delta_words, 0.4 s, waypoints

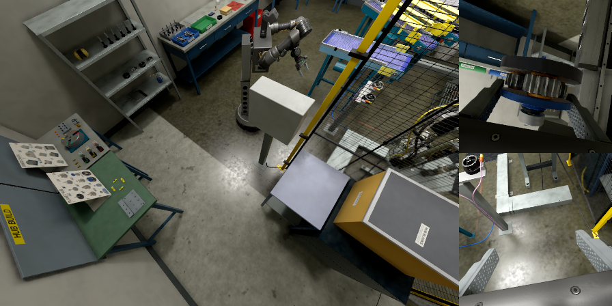R 677 1144 1438, 55 72 -43, -61 -1 -79, 110. L 342 1250 1872, -85 42 31, -35 0 -94, 87. Base. Camera 2245, -8 90 43, 100 9 0

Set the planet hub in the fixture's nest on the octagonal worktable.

R left 1 up 1 tipaway 0 L left 1 up 3 tipaway 0 close 21 B523500490
